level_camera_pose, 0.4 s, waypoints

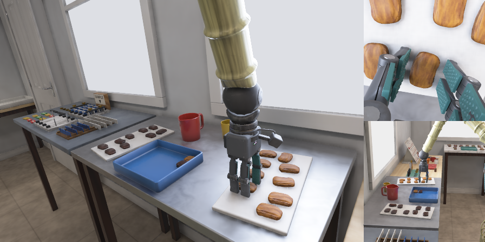R 123 360 514, 0 100 1, -66 1 -75, 50. Base. Camera 391, -4 32 95, 99 12 0
R531590379500600501434501425050 B500500500

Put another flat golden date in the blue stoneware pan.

R530590379500600501434501425034 B501500500
